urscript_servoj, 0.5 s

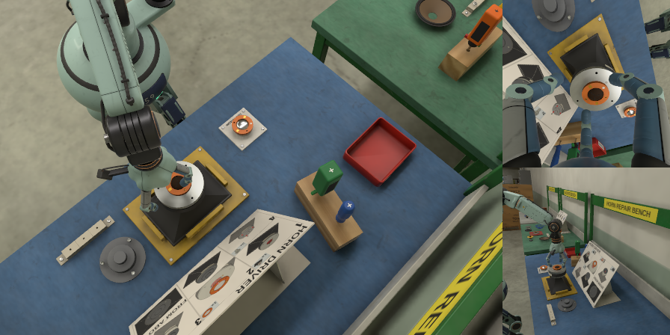R joints 25 13 103 4 56 -145, 411 -193 1048, 1 -1 -100, -47 88 -2, 78, tips 0 -47 147, 41 23 147, -41 24 146. Torso joints 273. Base. Camera 769 -290 1909, -27 29 -92, 71 70 1
servoj([0.4374, 0.2247, 1.7984, 0.0620, 0.9796, -2.5295])
rq_move(115)
set_thumb([0.000, -0.047, 0.147])
set_index([0.041, 0.023, 0.147])
set_middle([-0.041, 0.024, 0.146])
set_torso([0.273])
set_base([0.000, 0.000, 0.0000])

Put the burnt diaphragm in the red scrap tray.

servoj([0.3654, 0.2100, 1.8623, 0.0605, 0.9305, -2.4603])
set_thumb([0.000, -0.048, 0.146])
set_index([0.041, 0.024, 0.146])
set_middle([-0.042, 0.024, 0.146])
